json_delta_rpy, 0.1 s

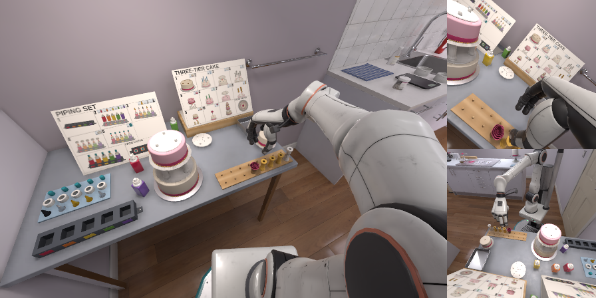R 507 -16 978, 1 2 -100, 88 48 2, 45, tips 21 33 176, 34 98 178, 9 100 178, -14 57 93, -31 55 84. Base. Camera 21 153 1460, 70 -3 -72, -5 -100 0

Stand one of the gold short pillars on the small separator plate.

{"arm": {"position": {"x": 1.2, "y": -11.6, "z": -17.8}, "rotation": {"roll": -0.1, "pitch": 0.1, "yaw": -1.8}, "grip": 0.32}}
